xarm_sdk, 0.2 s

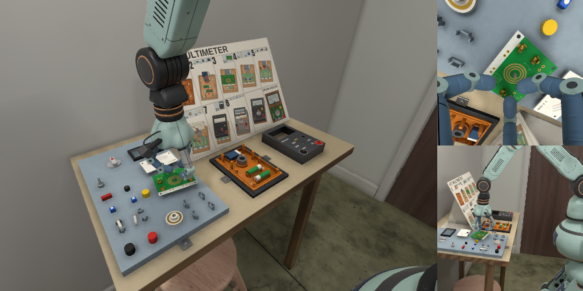R 466 132 36, 0 0 -100, 99 12 0, 26, tips 0 -28 133, 15 9 133, -15 8 133. Camera 33 255 399, 73 -40 -55, -49 -87 -1
arm.set_servo_cartesian([465.5, 131.6, 35.7, -180.0, 0.0, 96.8])
arm.set_gripper_position(155)
arm.move_thumb(0.0, -28.0, 133.0)
arm.move_index(15.4, 9.1, 133.1)
arm.move_middle(-14.7, 8.3, 132.8)

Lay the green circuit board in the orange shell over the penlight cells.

arm.set_servo_cartesian([466.2, 140.1, 30.7, -180.1, -0.2, 96.8])
arm.set_gripper_position(119)
arm.move_thumb(0.0, -23.0, 133.0)
arm.move_index(12.7, 7.4, 132.9)
arm.move_middle(-13.5, 7.5, 133.0)
